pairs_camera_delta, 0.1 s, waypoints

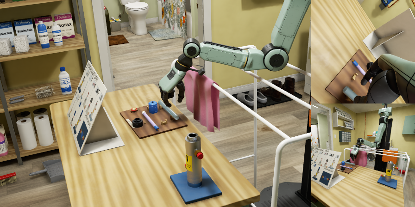R 83 -8 1719, 16 70 69, -90 40 -20, 18, tips 20 30 149, 20 81 150, 8 53 90, -13 48 80. Camera 830, -8 -90 -42

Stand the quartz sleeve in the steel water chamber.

position x=+0 y=+9 z=-3 rotation rx=-0.5 ry=-1.5 rz=-1.0 grip=+1 thumb thumb_x=+0 thumb_y=-1 thumb_z=+0 index index_x=+0 index_y=+1 index_z=+0 middle middle_x=+0 middle_y=+0 middle_z=+0 ring ring_x=+0 ring_y=+0 ring_z=+0
